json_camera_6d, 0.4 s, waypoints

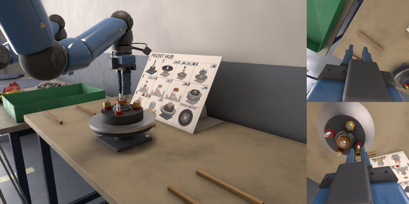R -100 -40 831, 2 96 26, -54 -21 81, 20. L -409 -142 1140, 8 91 40, 91 9 -40, 30. Base. Camera 341, -2 -96 -26
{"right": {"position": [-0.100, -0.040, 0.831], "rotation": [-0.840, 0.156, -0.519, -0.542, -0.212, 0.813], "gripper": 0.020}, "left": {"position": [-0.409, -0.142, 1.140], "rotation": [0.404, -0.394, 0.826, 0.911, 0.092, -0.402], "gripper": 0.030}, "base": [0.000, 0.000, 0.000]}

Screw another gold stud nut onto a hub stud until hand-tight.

{"right": {"position": [-0.101, -0.031, 0.833], "rotation": [-0.841, 0.156, -0.519, -0.541, -0.212, 0.814], "gripper": 0.000}, "left": {"position": [-0.409, -0.142, 1.140], "rotation": [0.404, -0.394, 0.826, 0.911, 0.092, -0.402], "gripper": 0.030}, "base": [0.000, 0.000, 0.000]}
